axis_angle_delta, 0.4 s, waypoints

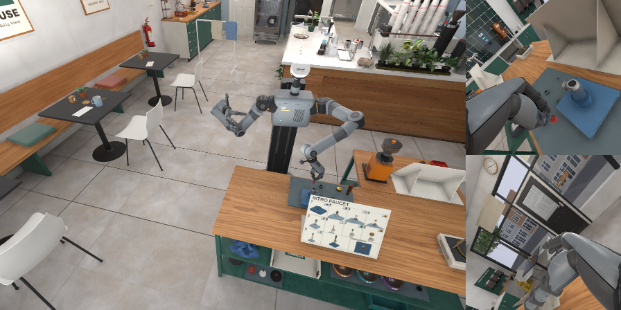R 418 -365 515, 42 91 1, 90 -42 -10, 96, tips 17 -13 122, 29 106 123, 6 107 125, -18 107 121. L 510 169 136, 1 0 -100, -47 -88 -1, 0, tips 17 -39 123, 24 -51 124, 6 -52 125, -13 -42 59. Base. Camera 1649 -282 1315, -74 -8 -67, -11 99 0

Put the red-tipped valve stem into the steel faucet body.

right position: -0.1 0.0 0.0
left position: 6.8 -1.6 5.0; rotation: -0.04 -0.01 1.00 9.0; thumb: 0.1 -0.5 -0.1; index: 0.0 0.3 -0.1; middle: 0.0 0.3 -0.1; ring: 0.0 0.0 0.0
base: 0.0 0.0 0.0
